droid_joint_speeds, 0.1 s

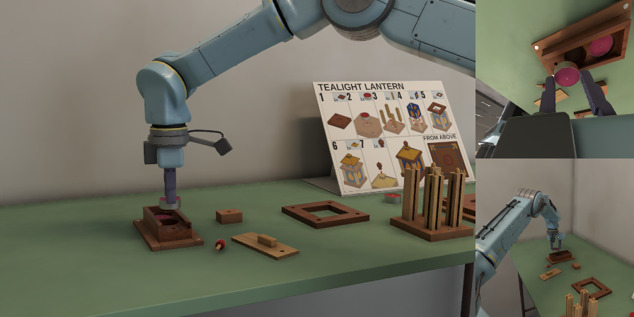R joints -19 61 9 57 -30 74 -49, 681 265 85, -1 -1 -100, 83 -56 -1, 37. Torso joints 502. Base. Camera 4 786 304, 69 -70 -18, -71 -70 0

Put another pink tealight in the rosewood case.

[0.04, 0.22, -0.01, -0.32, -0.03, 0.13, -0.14, 0.53, 0.000, 0.000, 0.000, 0.00]
